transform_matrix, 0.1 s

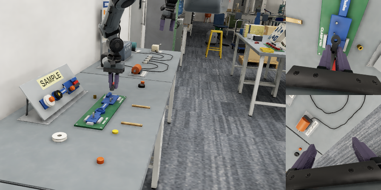R 339 -409 306, 8 3 -100, -38 -92 -6, 94. L 347 322 82, 0 0 -100, 97 24 0, 17. Base. Camera -288 1481 508, 36 -87 -33, -92 -40 6
right matrix: 0.923 -0.376 0.083 0.339 -0.380 -0.925 0.035 -0.409 0.064 -0.064 -0.996 0.306; gripper: 0.094
left matrix: -0.240 0.971 -0.002 0.347 0.971 0.240 -0.001 0.322 0.000 -0.002 -1.000 0.082; gripper: 0.017
base: 0.000 0.000 0.000

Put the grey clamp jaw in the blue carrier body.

right matrix: 0.923 -0.376 0.082 0.339 -0.379 -0.925 0.034 -0.409 0.064 -0.062 -0.996 0.306
left matrix: -0.223 0.975 -0.002 0.338 0.975 0.223 -0.001 0.349 0.000 -0.002 -1.000 0.072; gripper: 0.000
